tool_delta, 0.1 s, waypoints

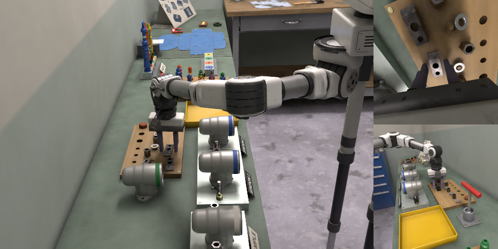R -95 712 1198, 0 100 1, -99 -1 13, 38. Base. Camera 746, -2 46 89, 100 5 0

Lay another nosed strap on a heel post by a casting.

R499500503500500500500 B500500500
